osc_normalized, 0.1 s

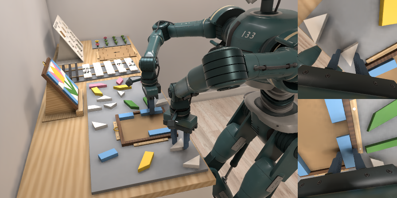R 407 -174 44, -1 0 -100, 0 -100 0, 30. L 357 83 36, -1 0 -100, 65 -76 0, 37. Base. Camera 604 845 645, -16 -87 -47, -98 21 -6

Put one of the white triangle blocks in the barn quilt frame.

[-0.005, -0.006, -0.004, 0.000, 0.000, 0.000, 0.99, 0.004, 0.000, 0.004, 0.000, 0.000, 0.000, 0.99, 0.000, 0.000, 0.000]
